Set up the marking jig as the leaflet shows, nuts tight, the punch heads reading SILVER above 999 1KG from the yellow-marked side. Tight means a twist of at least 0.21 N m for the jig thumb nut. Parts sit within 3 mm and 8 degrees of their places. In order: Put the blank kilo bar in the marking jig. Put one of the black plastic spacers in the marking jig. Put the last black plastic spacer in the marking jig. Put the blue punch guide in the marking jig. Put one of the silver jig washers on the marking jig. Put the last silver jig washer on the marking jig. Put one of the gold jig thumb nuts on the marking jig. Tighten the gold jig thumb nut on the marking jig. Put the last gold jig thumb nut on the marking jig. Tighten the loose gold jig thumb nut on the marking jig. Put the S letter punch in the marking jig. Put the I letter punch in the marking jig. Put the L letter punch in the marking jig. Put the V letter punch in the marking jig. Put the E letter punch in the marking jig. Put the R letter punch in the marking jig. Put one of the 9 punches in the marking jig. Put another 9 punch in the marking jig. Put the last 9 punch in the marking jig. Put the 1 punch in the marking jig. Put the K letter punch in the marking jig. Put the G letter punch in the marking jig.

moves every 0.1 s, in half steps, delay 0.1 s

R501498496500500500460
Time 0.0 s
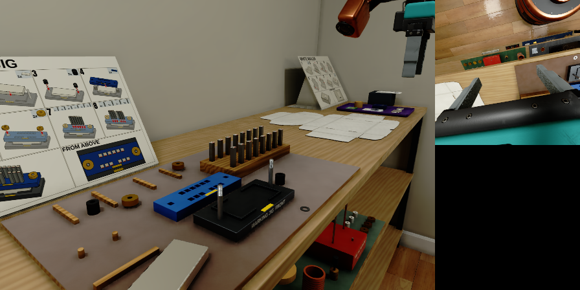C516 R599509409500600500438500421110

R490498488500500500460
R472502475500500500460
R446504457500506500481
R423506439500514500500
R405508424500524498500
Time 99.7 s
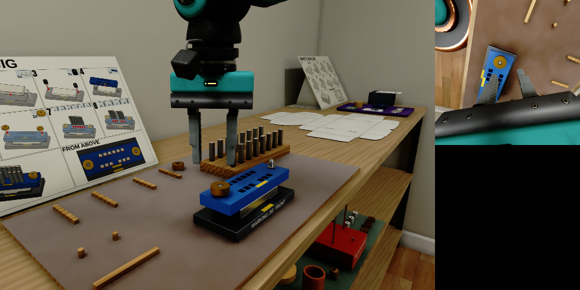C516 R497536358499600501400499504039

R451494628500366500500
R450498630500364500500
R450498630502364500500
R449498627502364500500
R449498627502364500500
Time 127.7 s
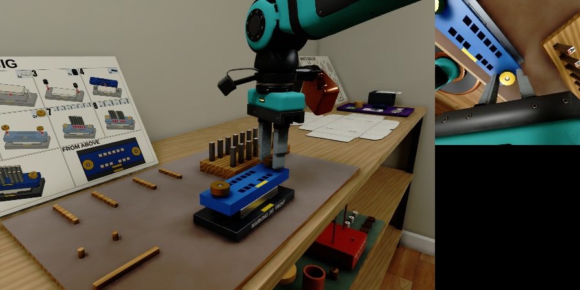C516 R523546379500600500453500588035

R502498498500352500500
R502498498500354502500
R500498498500354502500
R500498498500354502500
R500498498502352500500
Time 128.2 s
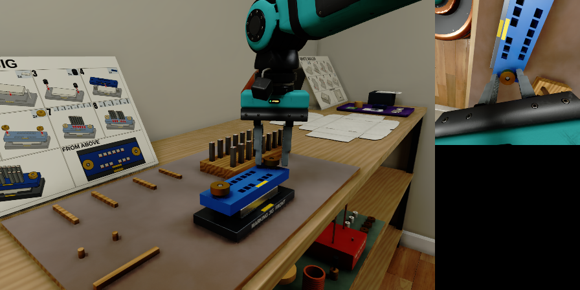C516 R523546379500600500400500507035

R502496498502352500500
R502496498500352500500
R500496498500354500500
R500498498500354500500
R500498498500354502500
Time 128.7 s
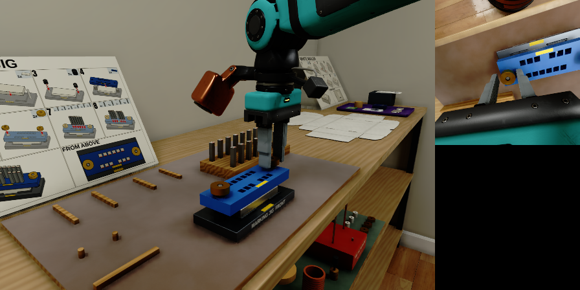C516 R523546379501600500441501419035

R502498498500352502500
R502498498498352500500
R500498498500352500500
R500498498500352500500
R500498498500354500500
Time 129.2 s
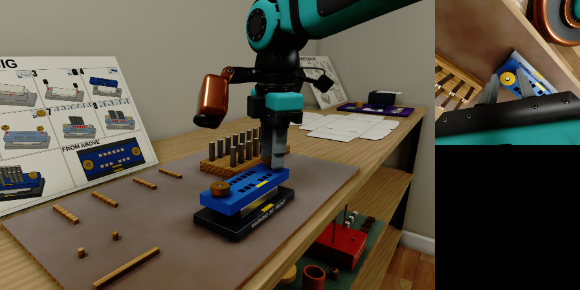C516 R523546379500600500537500407035

R500498498500354500500
R500498498500354498500
R500498498500352498500
R502498498500354498500
R502498498500384500500
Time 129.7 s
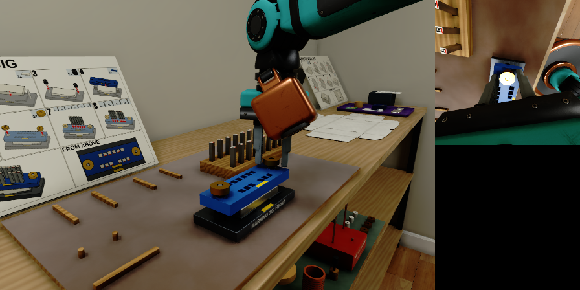C516 R523546379500600500598500481035

R500498498500428500500
R500498498
hold
hold
hold
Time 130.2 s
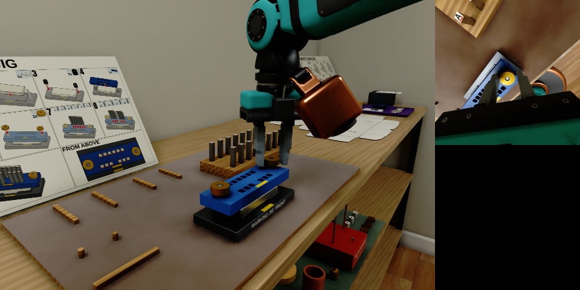C516 R523546379500600500597500523035

R500498498500500500465
hold
hold
hold
R502498498500514500500
R502498498500554500500
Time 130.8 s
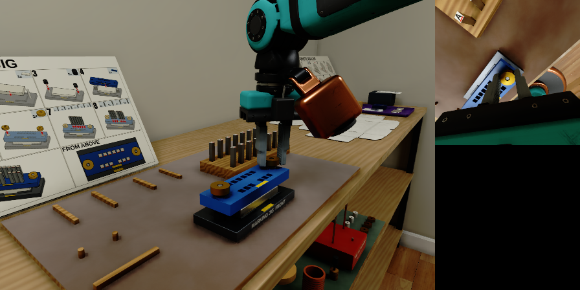C516 R523546379500600500597500523027

R502498498500598500500
R502498498500630500500
R502498498500642500500
R500498498500646500500
R500498498500648500500
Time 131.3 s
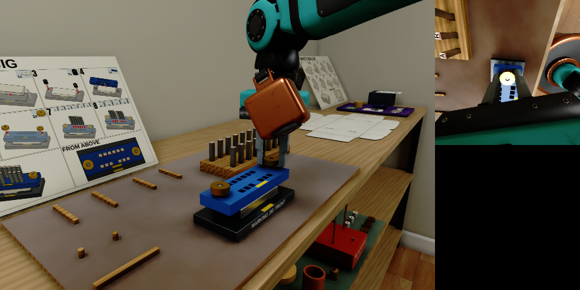C516 R523546379500600500589500455027

R500498498500648500500
R502498498500648500500
R502498498500646500500
R502498498500646502500
R502498498500646502500
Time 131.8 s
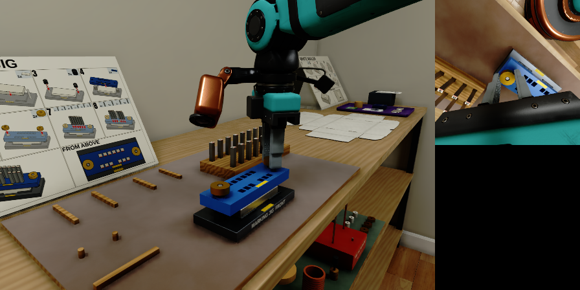C516 R523546379500600500510500400027

R502498498500648500500
R502498498500648500500
R502498498500648500500
R502498498500648500500
R502498498500648500500
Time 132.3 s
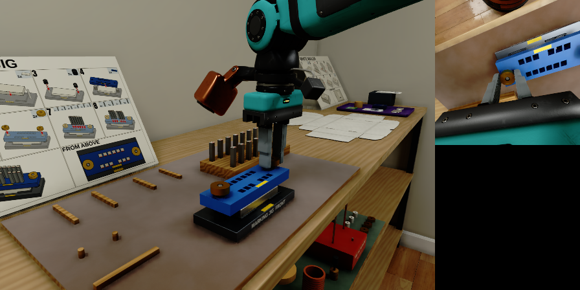C516 R523546379500600500421500439027

R502498498500648500500
R502498498500646500500
R502498498500646500500
R502498498500646500500
R502498498500648500500
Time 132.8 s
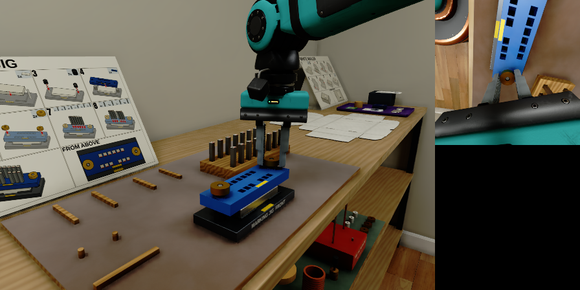C516 R523546379500600500406500534027

R502498498500648500500
R502498498500648500500
R502498498498648500500
R502498498498648500500
R502498498498648500500
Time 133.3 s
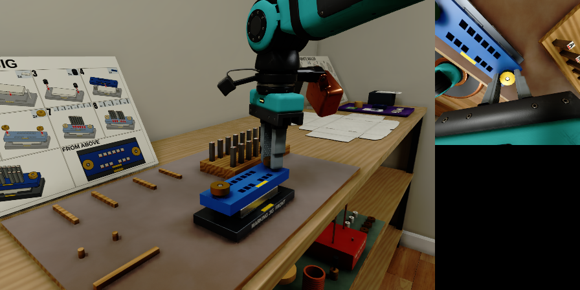C516 R523546379500600500479500598027

R502498498498646500500
R502498498498646500500
R502498498498618500500
R502498498498576500500
hold
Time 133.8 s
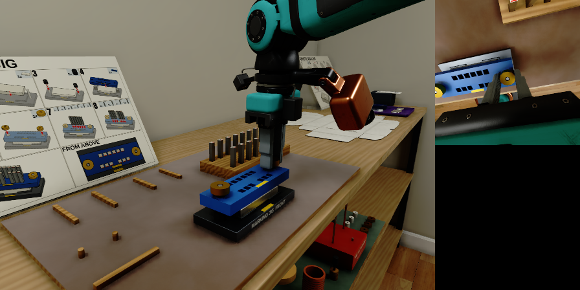C516 R523546379500600501567500575027

hold
hold
hold
R502498498500500500510
R502498498500500500508
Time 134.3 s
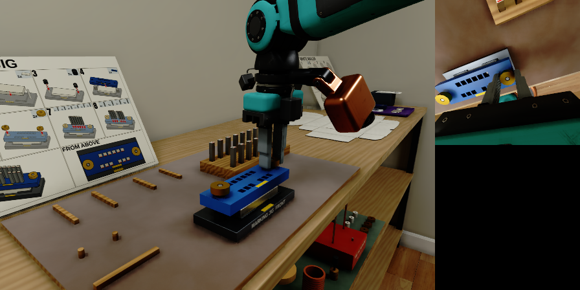C516 R523546379500600500573500568027

hold
hold
R500496498500490500500
R500496498500450500500
R500496498500406500500
R500498498500372500500
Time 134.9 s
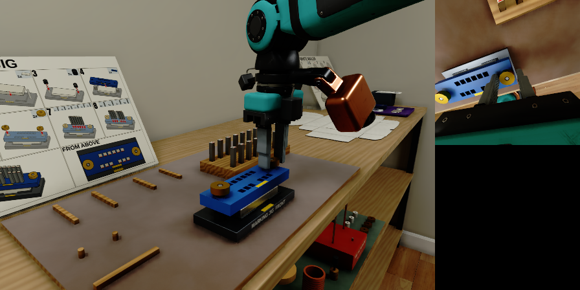C516 R524546379500600500569500572035

R500498498500356500500
R500498498500352500500
R500498498502350500500
R500498498502350500500
R500498498502352500500
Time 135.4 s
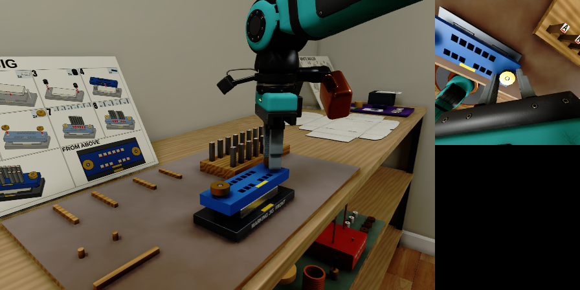C516 R523546379500600499484501599035

R500498498500352500500
R502498498500352500500
R502498498500350500500
R502498498502350502500
R500498498502352502500
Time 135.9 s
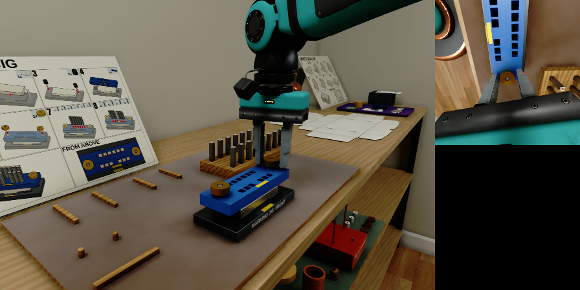C516 R523546379501600500407501538035

R500498498500352502500
R500496498500352500500
R500498498500350500500
R500498498500350502500
R502498498500362502500
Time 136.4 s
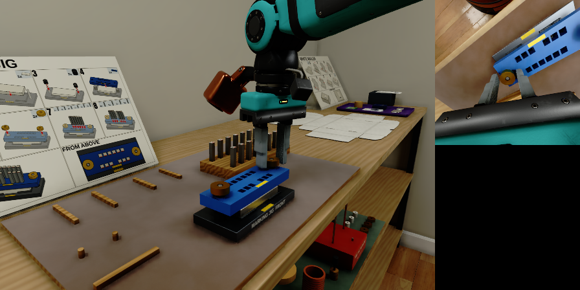C516 R523546379501600500419500441035

R502498498500402502500
R502498498500446500500
hold
hold
hold
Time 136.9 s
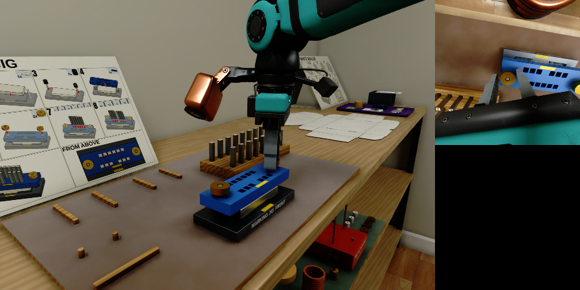C516 R524546379500600500470500405035

R500496498500500500465
hold
hold
hold
hold
R500498500500518500500
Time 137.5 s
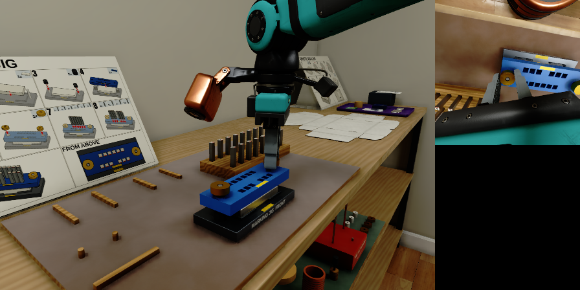C516 R524546379500600500471500404027

R500498500500546500500
R500498500500574500500
R500498500500590500500
R500498500500596500500
R500498500502596500500
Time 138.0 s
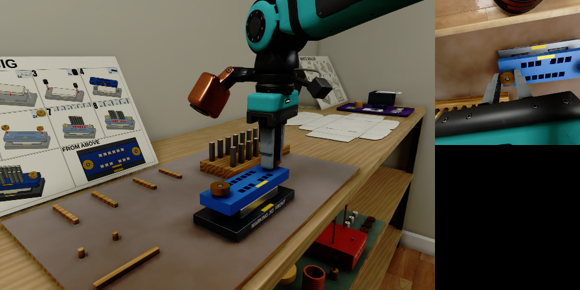C516 R523546379500600499438500421027

R500498500502586500500
R502498498502568500500
R503498496500474500500
hold
R500498498
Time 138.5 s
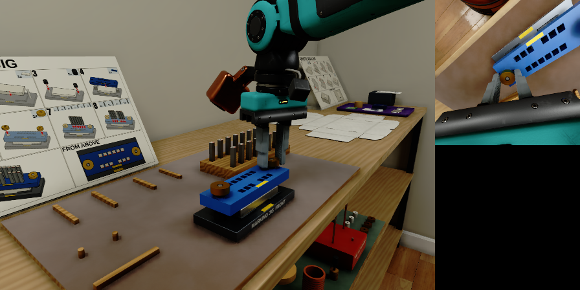C516 R523546379500600500414500449029

hold
hold
R500498498500500500510
R500498498500500500508
hold
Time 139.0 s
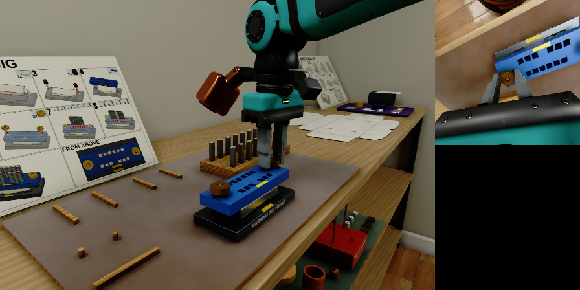C516 R523546379500600500424500436037

hold
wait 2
R502474498
R502450500500498500500
R501416504500478500500
R502398514500456500500
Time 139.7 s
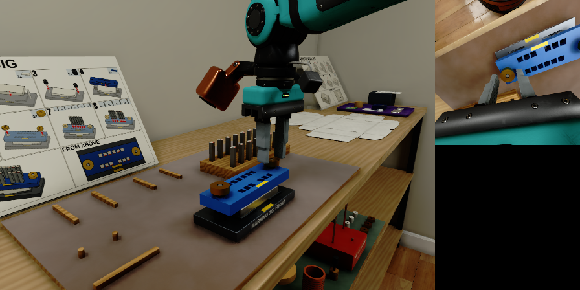C516 R523542379500600500424500435036

R505410554500434502500
R509438595500422502500
R513472632500416500500
R514490648500414500500
R515496653500412500500
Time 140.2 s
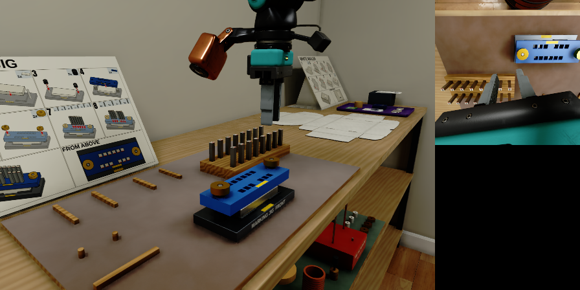C516 R524529394500600499461499408036

R515498653500412500500
R513498652502412500500
R513500652502412500500
R513500652502412500500
R514500650502414500500
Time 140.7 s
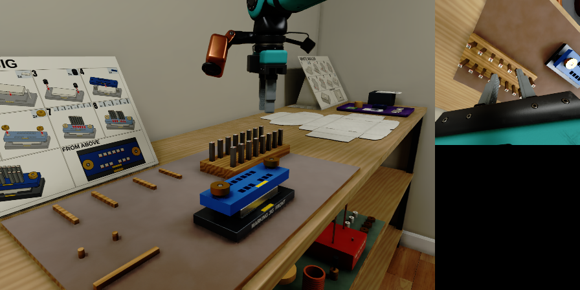C516 R527529424499600499520499402036

R514506646502416500500
R512518634502418500500
R509540603502428498500
R505560568502440498500
R503562533502460498500
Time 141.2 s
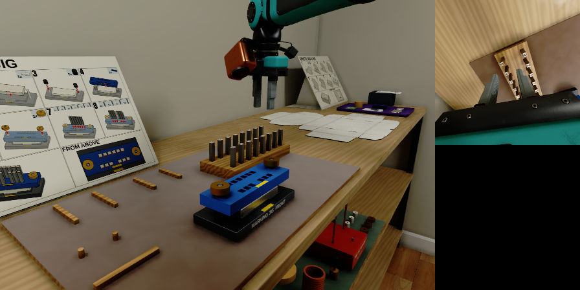C516 R529533451499600499568500427036

R502552511
R502532500
R500516498
hold
hold
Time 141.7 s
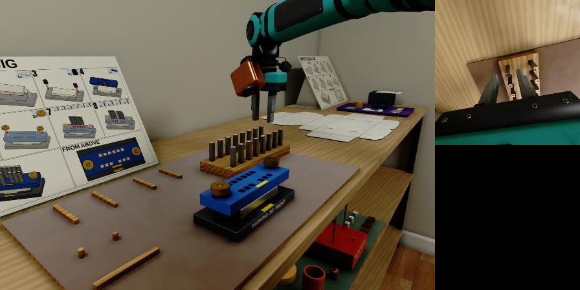C516 R530541454500600500577500437036

hold
hold
R500512498500500500483
R500526498
R500536498
R499532496
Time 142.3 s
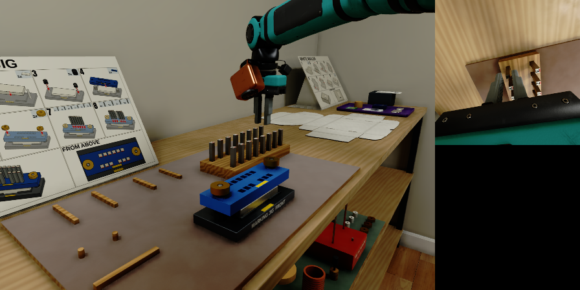C516 R530544454500600500577500437019

R499520496
hold
hold
R500498498
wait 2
R500496498500500500481
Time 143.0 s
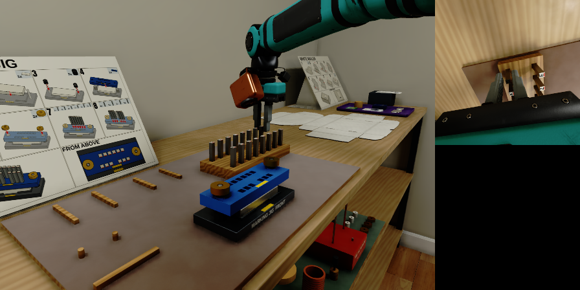C516 R529548454500600500577500437019

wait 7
R501496496
hold
hold
R501474496
R500450498
R500416498
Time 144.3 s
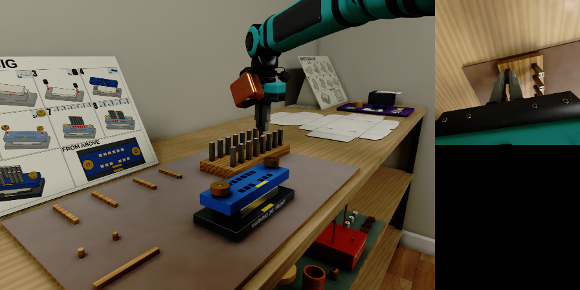C516 R529548453500600500577500437009

R501394496
R498374488
R494368473
R484388439
R475418405
